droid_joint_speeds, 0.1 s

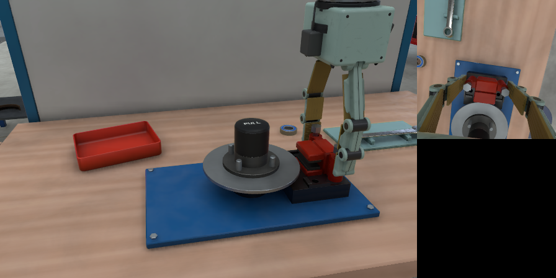R joints 44 47 90 0 43 -134, 652 -596 79, 0 0 -100, -100 -1 0, 113. Torso joints 145. Camera 144 -305 372, 89 -14 -44, -16 -99 -3

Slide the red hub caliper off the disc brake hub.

[0.00, 0.00, 0.00, 0.00, 0.00, 0.00, 0.29, 0.000]
